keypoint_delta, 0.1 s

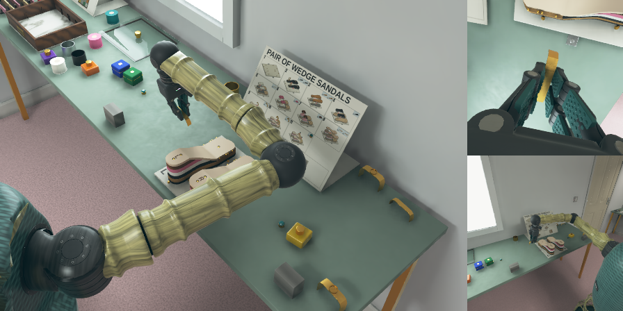R -169 1006 1231, 11 98 14, -79 17 -58, 13. Base. Camera 1138, 0 70 71, 100 0 0

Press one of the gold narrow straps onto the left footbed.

R552502471493501496514497509 B500500500
